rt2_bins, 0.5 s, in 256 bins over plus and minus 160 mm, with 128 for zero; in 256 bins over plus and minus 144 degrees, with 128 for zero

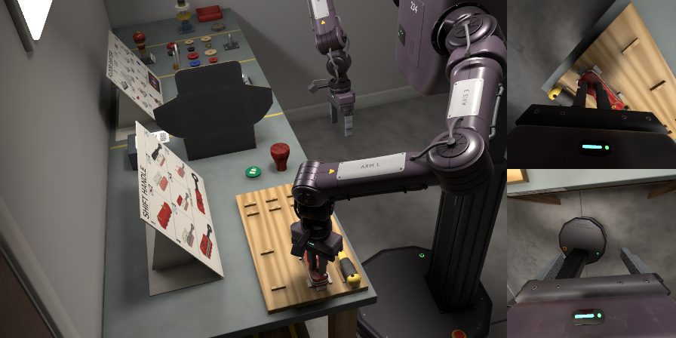R 253 -208 934, 0 17 -98, 17 -97 -17, 110. L 433 349 916, 0 0 -100, 75 -67 0, 16. Base. Camera 553 1126 1851, 0 -79 -62, -99 8 -10

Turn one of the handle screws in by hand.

0 128 128 128 128 128 128 0 128 128 128 128 128 128 254 128 128 128
